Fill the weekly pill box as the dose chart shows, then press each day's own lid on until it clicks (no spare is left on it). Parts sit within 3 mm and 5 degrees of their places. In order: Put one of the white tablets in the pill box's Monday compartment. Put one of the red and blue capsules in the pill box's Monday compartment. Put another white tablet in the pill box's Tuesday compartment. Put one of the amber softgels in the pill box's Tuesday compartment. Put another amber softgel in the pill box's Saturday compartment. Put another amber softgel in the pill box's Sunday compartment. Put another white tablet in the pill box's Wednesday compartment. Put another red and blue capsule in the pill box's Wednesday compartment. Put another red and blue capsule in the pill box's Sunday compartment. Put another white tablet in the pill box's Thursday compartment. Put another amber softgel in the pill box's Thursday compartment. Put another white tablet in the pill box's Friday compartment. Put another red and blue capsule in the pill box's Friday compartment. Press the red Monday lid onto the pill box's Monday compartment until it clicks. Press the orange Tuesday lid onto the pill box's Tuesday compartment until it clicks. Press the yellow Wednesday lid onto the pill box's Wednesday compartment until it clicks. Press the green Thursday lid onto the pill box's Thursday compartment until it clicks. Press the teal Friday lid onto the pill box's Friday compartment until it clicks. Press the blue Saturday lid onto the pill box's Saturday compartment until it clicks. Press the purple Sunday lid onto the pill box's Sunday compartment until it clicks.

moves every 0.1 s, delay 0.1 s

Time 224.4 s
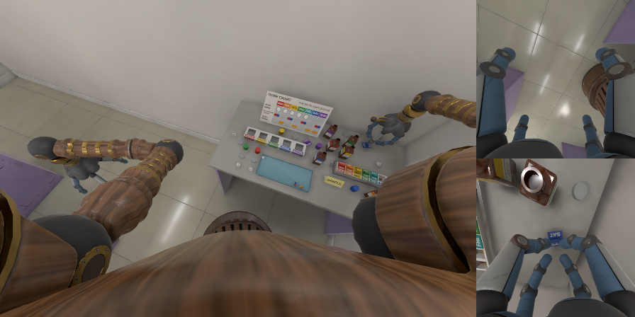C563 R696692378500600500583500556032t500474679i526500678m500525679r475500679e664569292 L331692321500600500567500574195t500610679i610500679m500390679r390500679e434636323

R500514500500491500500
R500522500500491500500
R500524499500492500500
R499519498e494515508
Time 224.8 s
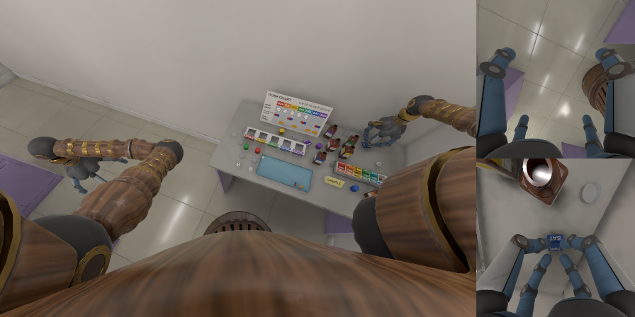C563 R696699378500600499576501565032t500474679i526500678m500525679r475500679e663575293 L331693322500600500567500574195t500610679i610500679m500390679r390500679e434636324

R499511499t500503499i498500500m500498500r502500500
R499504499t500506499i496500500m500496500r504500500
R499501499t500505500r505500500
Rt500504500i496500500m500496500r505500500
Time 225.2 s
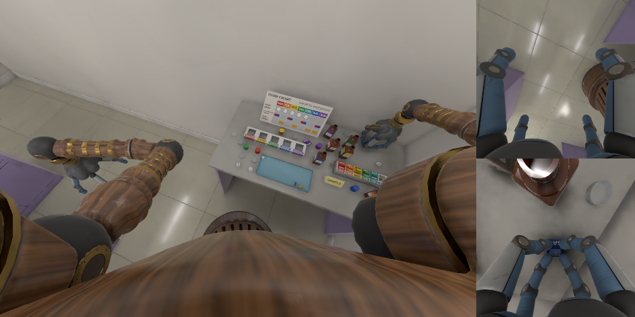C563 R696703378500600499574501567025t500478678i523500678m500523678r477500679e662579295 L331692322500600500567500574195t500610679i610500679m500390679r390500679e434636324

R500502499t500504501i496500501m500496501r504500501
Rt500499500i496500500r499500500
Rt500501499i499500499m500499499r502500499
Rt500504497i495501496m500496496r507499496
